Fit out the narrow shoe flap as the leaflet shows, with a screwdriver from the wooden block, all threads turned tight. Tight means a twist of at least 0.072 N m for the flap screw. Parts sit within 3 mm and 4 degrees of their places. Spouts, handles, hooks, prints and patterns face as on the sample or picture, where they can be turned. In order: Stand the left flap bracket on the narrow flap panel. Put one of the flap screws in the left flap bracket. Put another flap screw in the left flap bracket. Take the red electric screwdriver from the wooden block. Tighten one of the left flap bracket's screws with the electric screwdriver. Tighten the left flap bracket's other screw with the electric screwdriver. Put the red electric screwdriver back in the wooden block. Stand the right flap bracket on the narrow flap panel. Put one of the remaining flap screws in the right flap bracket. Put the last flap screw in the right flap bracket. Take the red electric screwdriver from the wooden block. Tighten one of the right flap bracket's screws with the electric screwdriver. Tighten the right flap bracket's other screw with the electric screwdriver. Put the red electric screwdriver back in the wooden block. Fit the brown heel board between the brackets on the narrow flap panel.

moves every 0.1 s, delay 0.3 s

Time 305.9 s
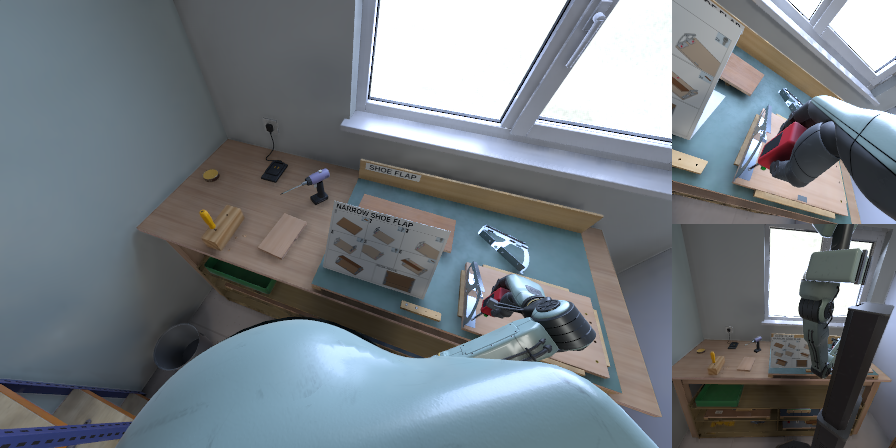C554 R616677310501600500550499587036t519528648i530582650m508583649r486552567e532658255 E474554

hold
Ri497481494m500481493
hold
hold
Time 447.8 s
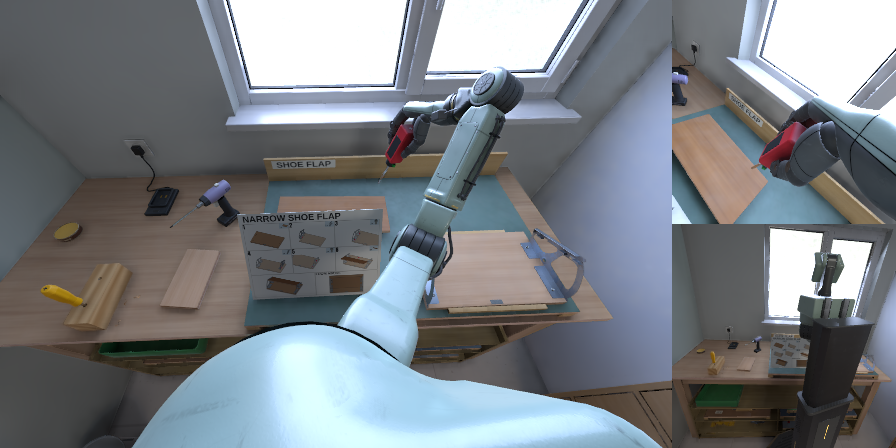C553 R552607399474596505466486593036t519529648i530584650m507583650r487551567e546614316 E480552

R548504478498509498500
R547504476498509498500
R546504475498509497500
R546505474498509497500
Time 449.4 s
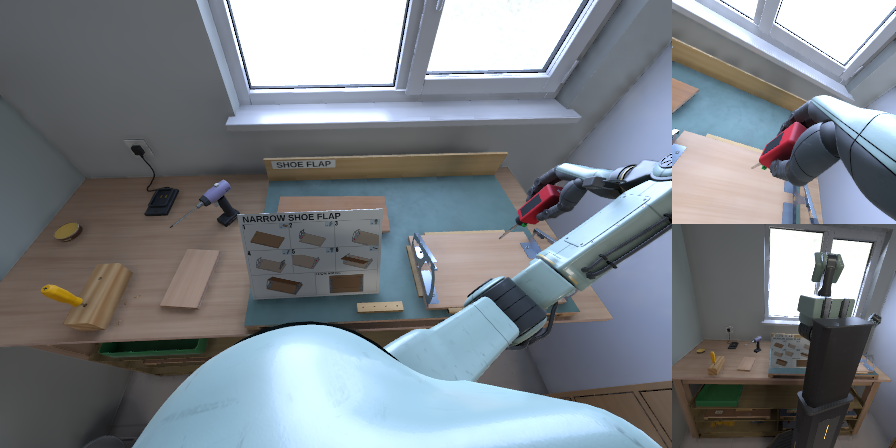C553 R634620350489599504522499598036t519529648i530584650m507584650r487551567e576612284 E480552

R538515467498510497500
R536516469497510496500
R533517472498509496500
R525516479498507497500
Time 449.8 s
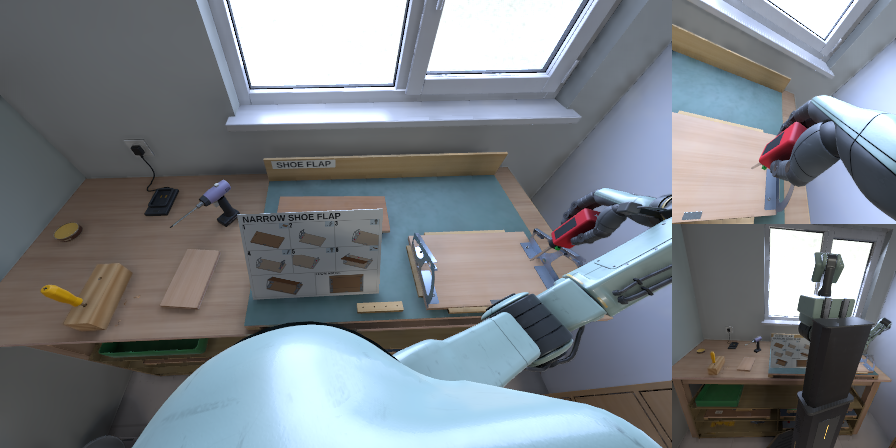C553 R652626336493600501536501593036t519529648i530584650m507584650r487551567e580611276 E480552

R517515486498505498500
R510514494
R505514498
R501508500500500499500
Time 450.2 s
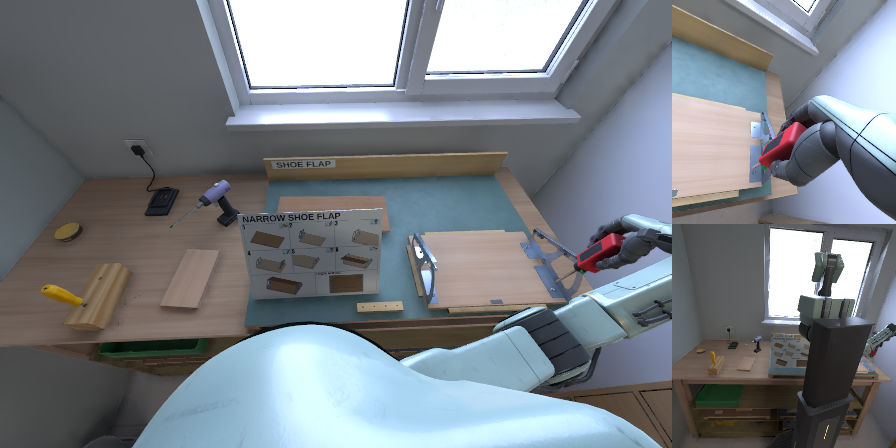C552 R664634326496600499547503588036t518529648i530584650m507584650r487551567e582610272 E480552

R500501500
hold
R499498500
hold
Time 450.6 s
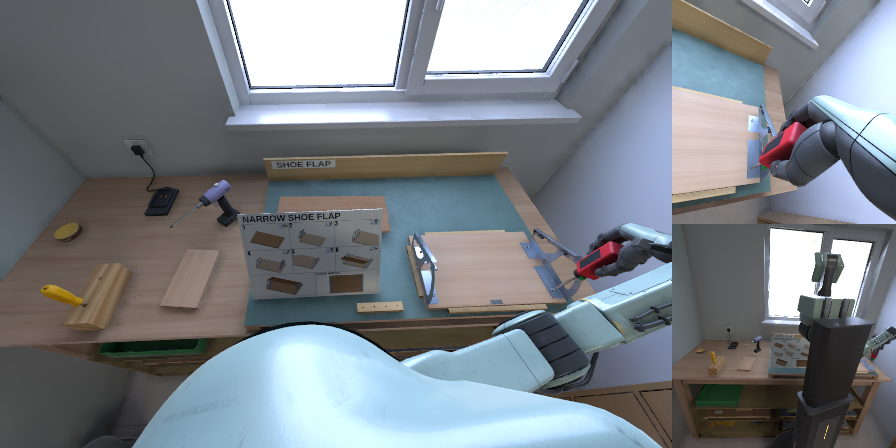C553 R666638325497600499547503588036t518529648i530584650m507584650r487551567e582611271 E480552

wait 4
R498498500
hold
hold
hold
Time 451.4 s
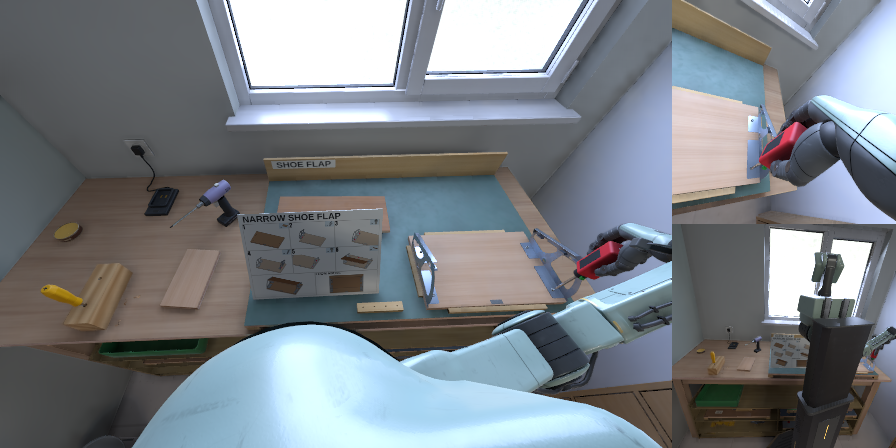C553 R666638325497600499547502588036t518529648i530584650m507584650r487551567e581612271 E480552

R500501500501500499500
R501503501
R501504501501500499500
R500502500
R499501499
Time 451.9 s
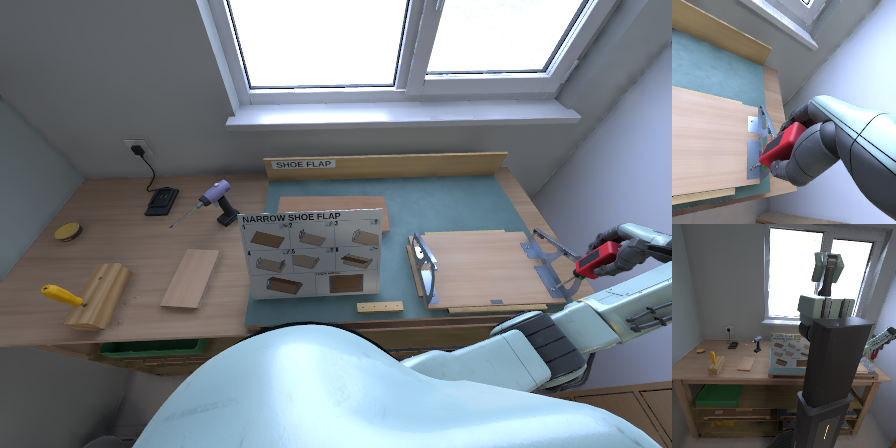C553 R666639326498600499547501588036t518529648i530584650m507584650r487551567e581613271 E480552

hold
hold
hold
hold
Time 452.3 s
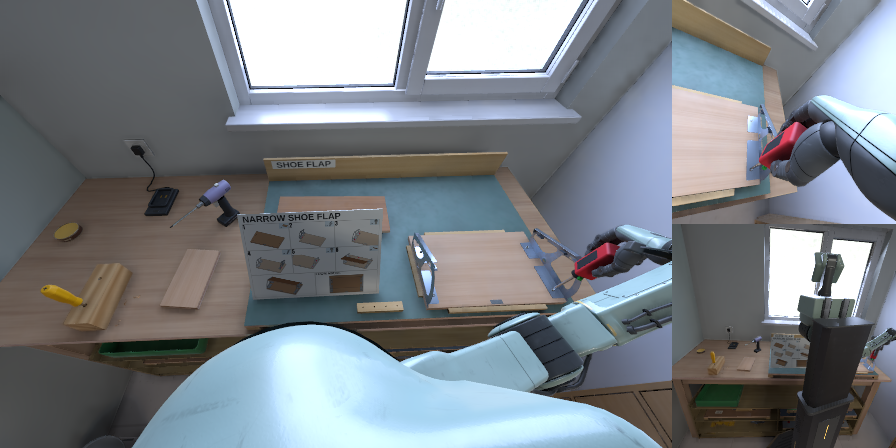C553 R666640326499600500547501588036t518529648i530584650m507584650r487551567e581614271 E480552

R500498500
R500499500
R500500500
R500501499
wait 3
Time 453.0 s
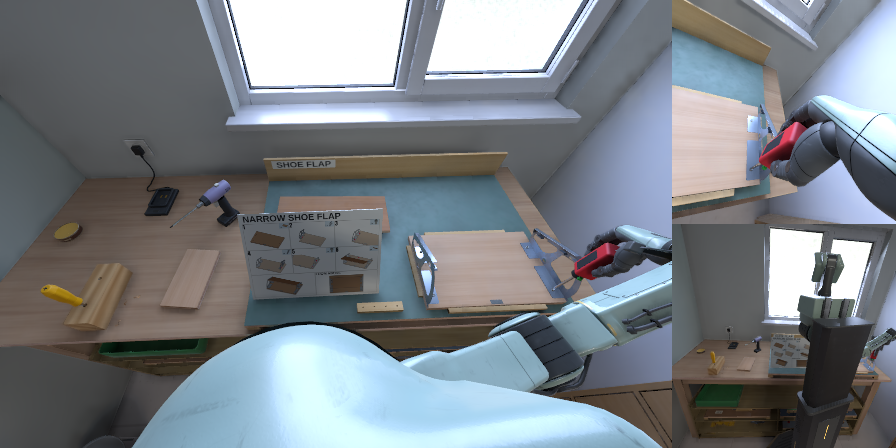C553 R666641326499600500547501588036t518529648i530584650m507584650r487551567e581613271 E480552

R499500500
R499503500
R499504500
R500504500
R500506500
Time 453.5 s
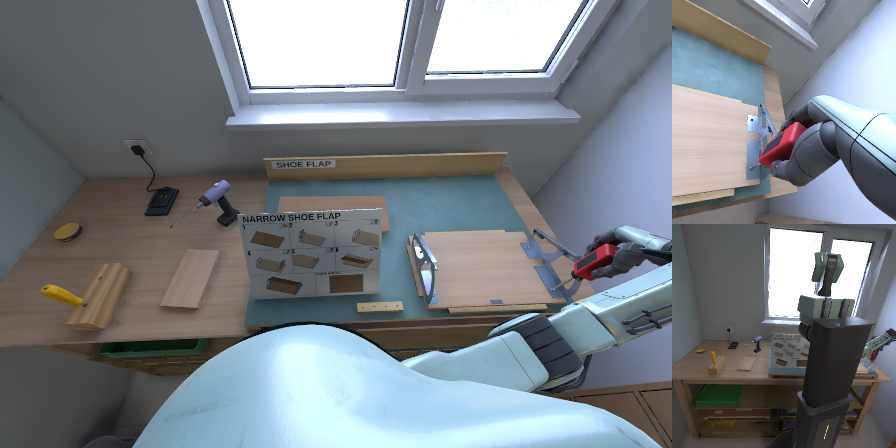C553 R666642326499600500547501588036t518529648i530584650m507584650r487551567e580614271 E480552

hold
hold
hold
hold
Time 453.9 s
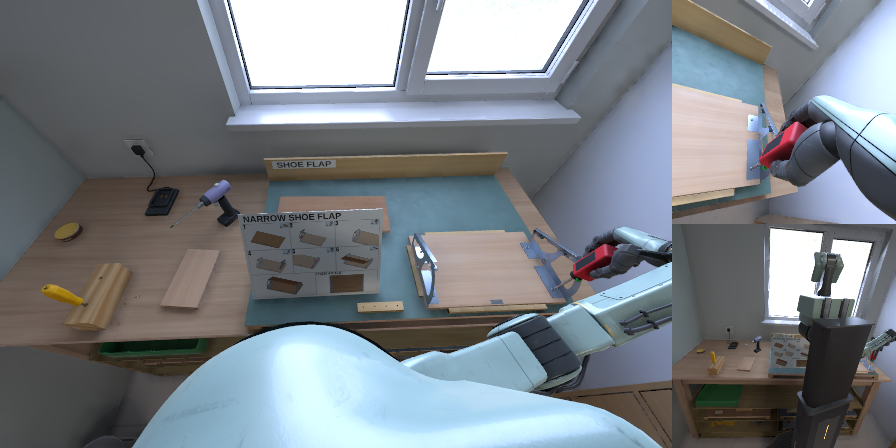C552 R667642326499600500547500588035t518529648i530584650m507584649r487551567e581614271 E480552

R499506500
hold
hold
R500506500t505536487m500480492
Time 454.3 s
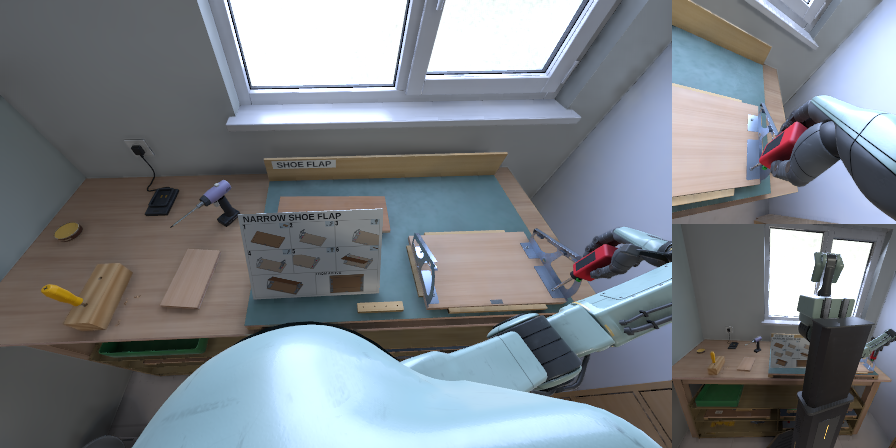C552 R667642326499600500547500588035t518529648i530584650m507584649r487551567e581614271 E480552

hold
hold
R500506500
hold
